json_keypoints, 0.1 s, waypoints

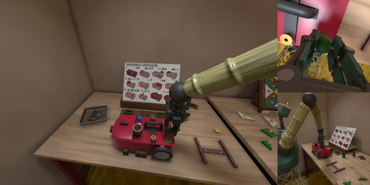R 510 -17 191, 1 0 -100, 20 -98 0, 29. Base. Camera 134 30 625, 81 28 -52, 33 -94 0
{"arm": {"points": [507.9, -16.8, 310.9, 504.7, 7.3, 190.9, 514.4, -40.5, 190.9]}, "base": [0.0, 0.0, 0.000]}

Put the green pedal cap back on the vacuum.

{"arm": {"points": [500.3, -19.8, 299.8, 497.3, -0.1, 179.8, 504.9, -38.5, 179.7]}, "base": [0.8, 0.0, 0.000]}
